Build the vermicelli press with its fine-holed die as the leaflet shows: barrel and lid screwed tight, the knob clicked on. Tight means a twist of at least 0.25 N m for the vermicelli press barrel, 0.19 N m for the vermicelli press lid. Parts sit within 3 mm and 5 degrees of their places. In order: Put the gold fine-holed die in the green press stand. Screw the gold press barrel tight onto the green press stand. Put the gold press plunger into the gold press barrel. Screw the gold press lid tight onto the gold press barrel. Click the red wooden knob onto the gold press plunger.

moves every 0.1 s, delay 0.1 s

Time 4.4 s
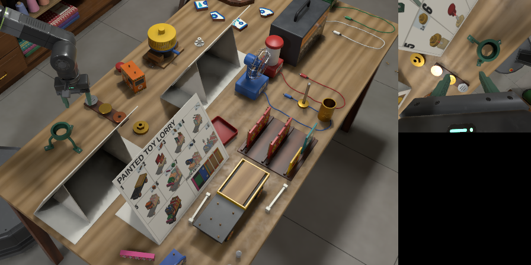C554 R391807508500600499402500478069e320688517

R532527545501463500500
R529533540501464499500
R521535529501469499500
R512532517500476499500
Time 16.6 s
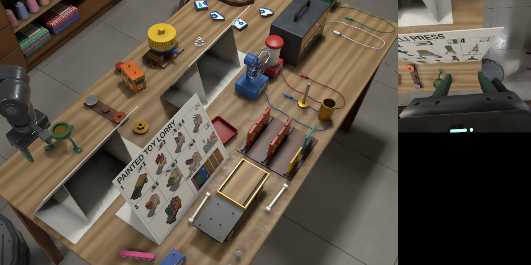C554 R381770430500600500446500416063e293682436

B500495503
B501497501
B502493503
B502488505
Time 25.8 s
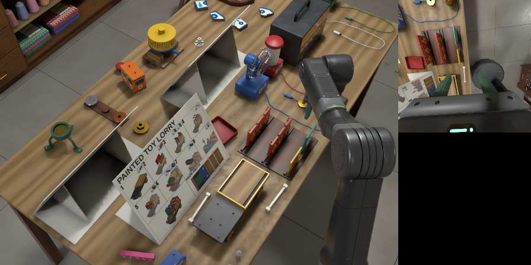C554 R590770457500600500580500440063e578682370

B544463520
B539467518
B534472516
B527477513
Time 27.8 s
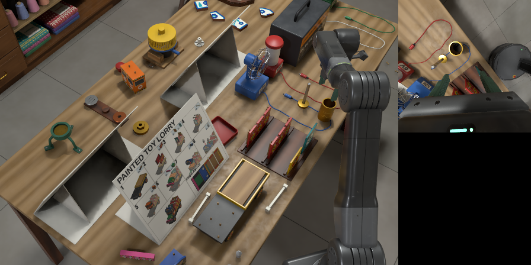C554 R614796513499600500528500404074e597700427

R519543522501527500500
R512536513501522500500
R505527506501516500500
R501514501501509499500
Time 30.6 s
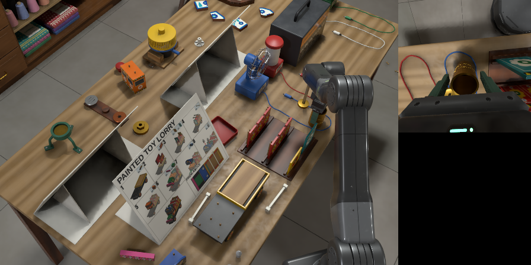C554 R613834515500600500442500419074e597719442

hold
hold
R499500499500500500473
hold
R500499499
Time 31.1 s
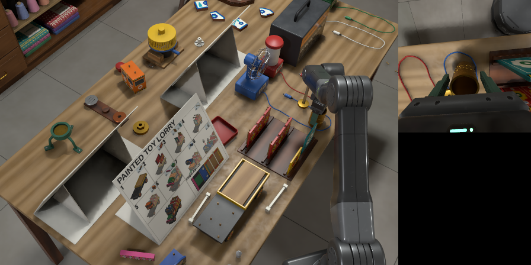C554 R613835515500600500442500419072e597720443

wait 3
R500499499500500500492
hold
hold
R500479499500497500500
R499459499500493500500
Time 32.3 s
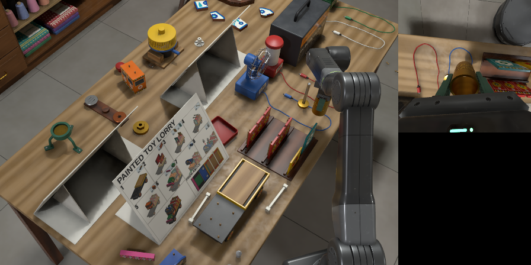C554 R612815515500600500459500409054e597710435

R466452480500476500500
R461456477500476500500
R458460476500476500500
R457462475500477500500
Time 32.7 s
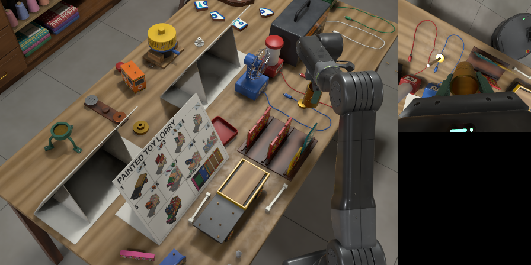C554 R597792506500600500498500400054e591697423

R456463474500477500500
R456464474500476500500
R456464474500476500500
R457464475500477501500
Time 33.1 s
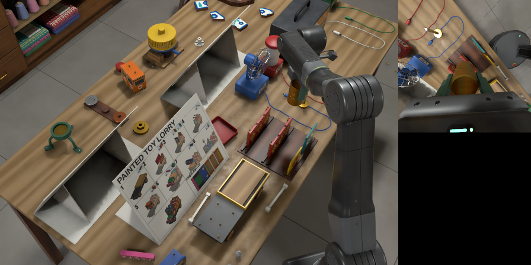C554 R578777496500600500532500405054e584687410

R457464475499477501500
R459466476499478500500
R467472481500482500500
R477480486500487500500
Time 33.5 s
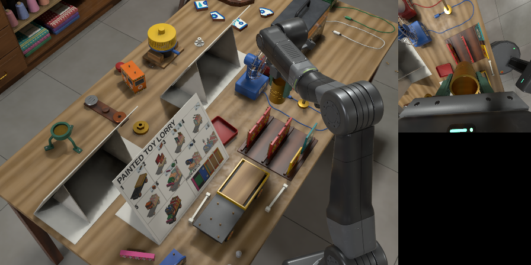C554 R560763486500600500561500421054e579681399

R488489492500493501500
hold
hold
hold
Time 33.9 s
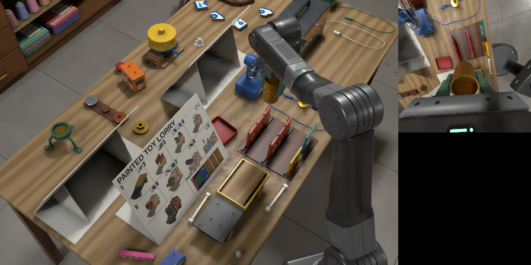C554 R555760483500600500568500427054e577680395

hold
hold
hold
R502498499
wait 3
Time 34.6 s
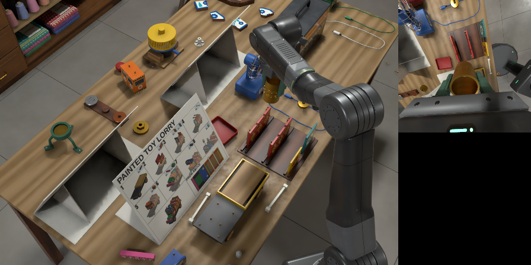C554 R556760483499600500568500427054e578680395

B499502502
B494508507
B487517515
B480526523
B474534531
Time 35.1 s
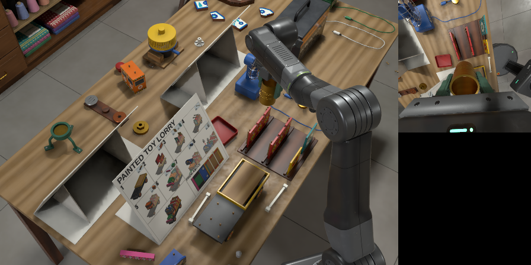C554 R551760480499600500569500428054e574680392

B469541537
R499499499 B465546542
B462550545
B459553548
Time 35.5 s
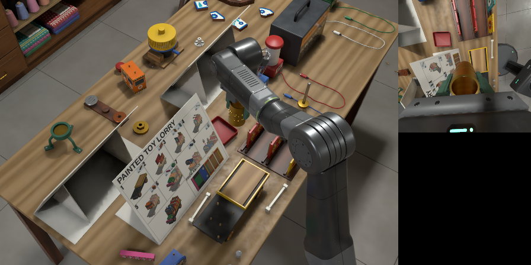C554 R527760460499600500576500435054e556680372

B458554549
B458553549
B460550547
B463547543
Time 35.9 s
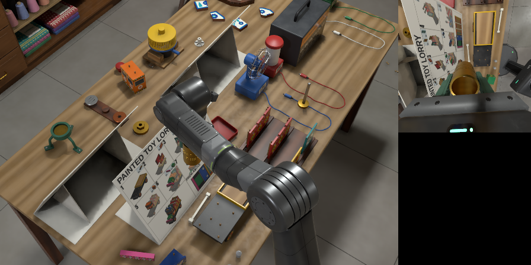C554 R489760420500600500585500447054e534680341

B467542538
B472536533
B479529527
B485521519
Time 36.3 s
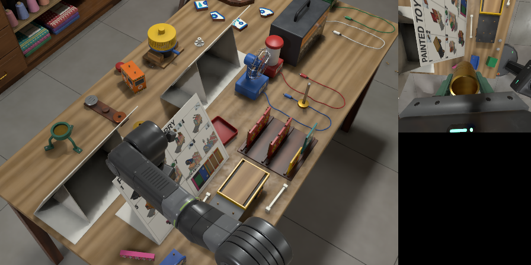C554 R467760388500600500591500458054e520680315

B492512510
B497505502
B501507495
B502515488
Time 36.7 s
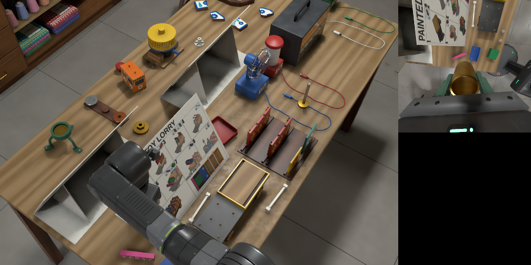C554 R460760377500600500592500461054e516680306

B503525481
B504533475
B505541469
B506548464
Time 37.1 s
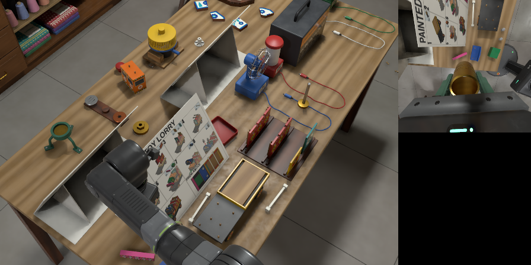C554 R459760378499600500590500456054e510680304

B507554459
B508559455
B509564451
B509567449
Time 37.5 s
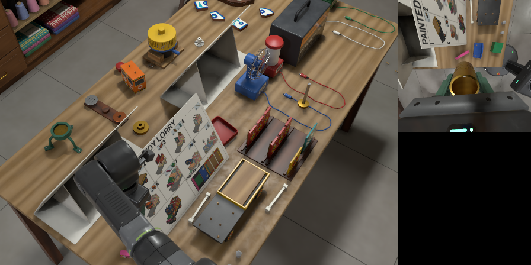C554 R453760378499600500584500446054e496680298

B510570447
B510571446
B510571446
B510569447
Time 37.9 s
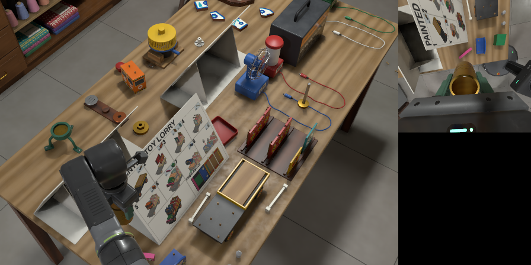C554 R447760379499600500575500434054e477680294

B510567449
B509564451
B508560455
B507554459
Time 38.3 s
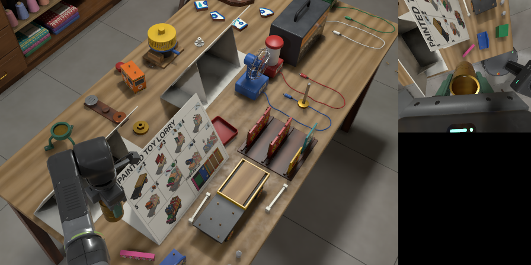C554 R440760381500600500564500423054e457680292

B506548463
B505541468
B504533475
B503525482
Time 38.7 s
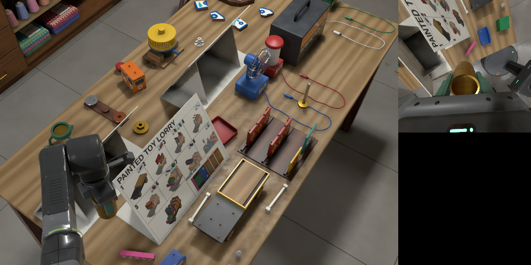C554 R436760383500600500555500416054e443680293

B502517488
B501508494
B503504496
B509508493
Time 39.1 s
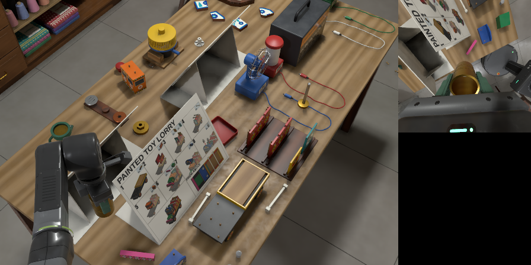C554 R434760384500600500551500414054e438680294

B518516487
B526524481
B533531475
B539536471
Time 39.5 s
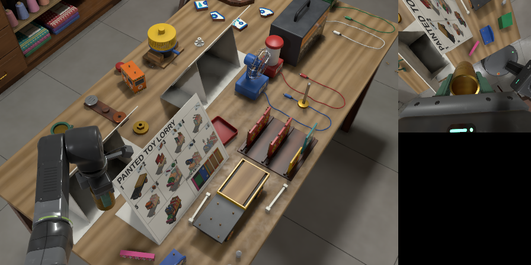C554 R434760391499600500548500412054e434680300

B544539467
B547542465
B550545463
B551546462
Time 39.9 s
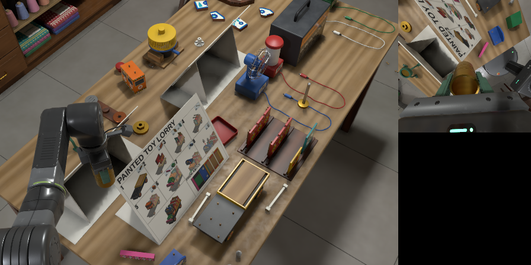C554 R432760409499600500540500408054e424680319

B551545462
B549543464
B545541466
B540537469
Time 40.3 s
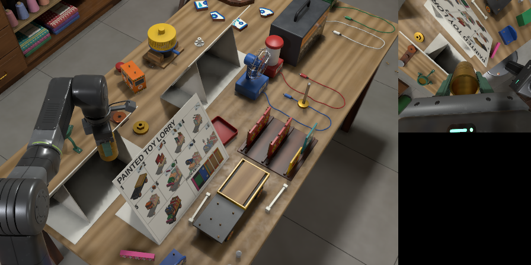C554 R432760431500600500529500404054e414680342

B535532474
B529526479
B521519484
B512511490
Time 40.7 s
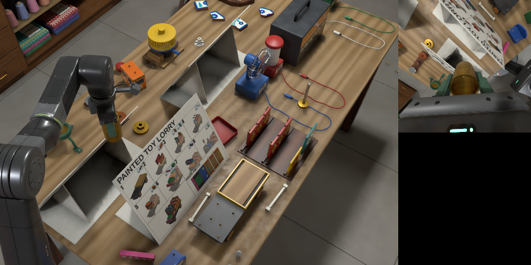C554 R434760447500600500522500402054e408680359

B505504496
hold
hold
hold
